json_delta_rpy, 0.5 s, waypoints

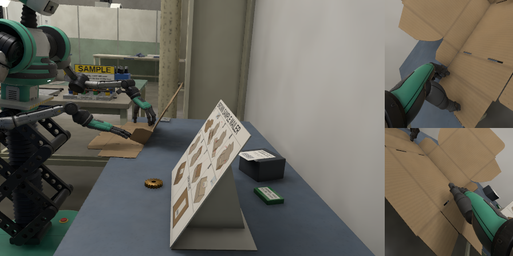R 388 -144 800, 20 5 -98, 93 30 21, 28, tips 56 104 74, 26 140 101, 4 153 102, -18 145 97, -40 122 86. L 493 225 816, 2 1 -100, -87 49 -1, 84, tips 14 3 125, 21 -95 126, 4 -97 125, -12 -98 122, -28 -97 106. Base. Camera 660 -1420 1232, 6 96 -26, 100 -5 6

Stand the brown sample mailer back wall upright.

{"right": {"position": {"x": 80.3, "y": -31.6, "z": 0.2}, "rotation": {"roll": -0.1, "pitch": 0.1, "yaw": 0.0}, "thumb": {"thumb_x": -0.4, "thumb_y": -0.3, "thumb_z": 0.0}, "index": {"index_x": 0.8, "index_y": 2.8, "index_z": -3.7}, "middle": {"middle_x": 0.0, "middle_y": -0.1, "middle_z": 0.1}, "ring": {"ring_x": 0.3, "ring_y": -0.2, "ring_z": 0.2}, "little": {"little_x": -0.1, "little_y": 0.0, "little_z": 0.0}}, "left": {"position": {"x": -2.7, "y": 1.4, "z": -16.2}, "rotation": {"roll": 0.4, "pitch": 1.4, "yaw": 0.2}, "grip": 0.72, "thumb": {"thumb_x": 1.0, "thumb_y": -5.5, "thumb_z": 1.1}, "index": {"index_x": 0.0, "index_y": 1.0, "index_z": 0.0}, "middle": {"middle_x": -0.8, "middle_y": 0.3, "middle_z": 1.0}, "ring": {"ring_x": 0.0, "ring_y": -0.1, "ring_z": 0.1}, "little": {"little_x": -0.3, "little_y": -1.4, "little_z": -0.7}}, "base": {"forward": -0.1, "left": 0.1, "turn_left": 0.0}}
